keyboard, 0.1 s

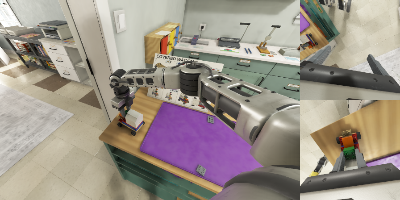R -125 462 413, 0 100 0, 54 0 84, 30. L -395 138 90, 0 100 0, -91 0 -41, 110. Base. Head -24 42. Camera 560, 0 67 74, 100 0 0

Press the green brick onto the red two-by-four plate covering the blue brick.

R> d1 f1 x30
